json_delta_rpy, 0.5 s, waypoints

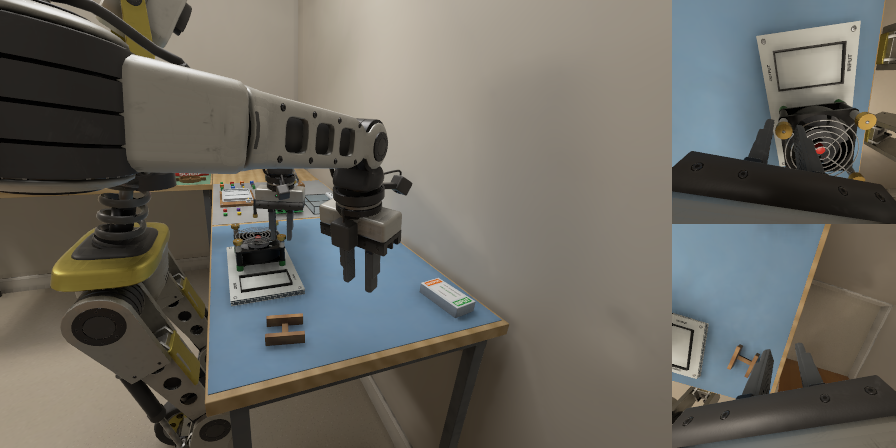R 372 -349 152, 13 8 -99, 52 -85 0, 31. L 303 -24 97, 0 0 -100, -95 33 0, 28. Base. Camera 190 -723 399, 32 88 -36, 94 -33 5

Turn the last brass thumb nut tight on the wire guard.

{"right": {"position": {"x": 0.1, "y": 0.0, "z": -0.1}}, "left": {"position": {"x": -0.2, "y": 0.6, "z": -0.9}, "rotation": {"roll": 0.1, "pitch": 0.0, "yaw": 64.1}}}
